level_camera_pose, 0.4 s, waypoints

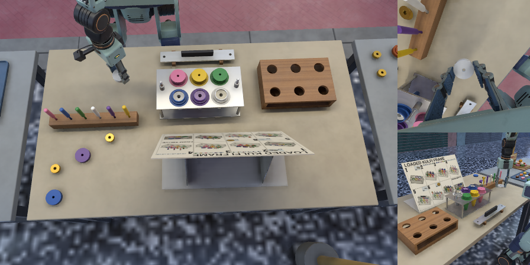R -267 921 523, 0 100 -1, -71 0 70, 48. Base. Camera 1022, 1 95 32, 100 -1 0
R433730381500600499429500570048 B500500500

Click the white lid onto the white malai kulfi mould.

R472719387501600500429501571041
